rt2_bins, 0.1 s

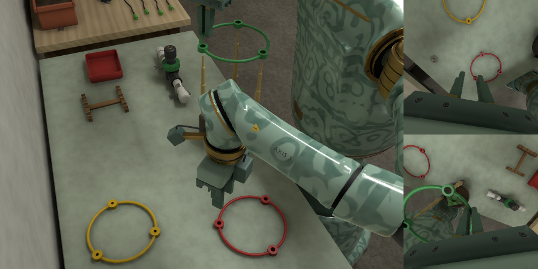R 395 -77 319, 1 0 -100, 73 -69 1, 7. L 434 308 204, 0 0 -100, -65 -76 1, 28. Base. Camera 546 719 793, -12 -69 -71, -98 18 0

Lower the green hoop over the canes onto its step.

0 127 128 126 128 128 128 255 128 128 128 128 128 128 190 128 128 128
